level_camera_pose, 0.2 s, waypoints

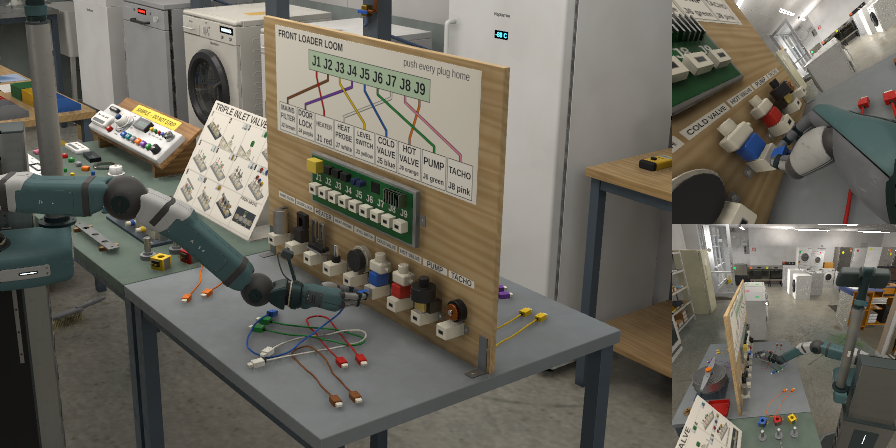R 52 917 2144, 81 16 57, 57 2 -82, 3, tips 15 36 124, 16 62 125, 7 45 62. Base. Camera 995, 0 33 94, 100 1 0
R513729786581516557557502418003t500500500i500500500m500500500 B500500500

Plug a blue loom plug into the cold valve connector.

R513730786581516556557502418000t501502499i500495498m500498507 B500500501
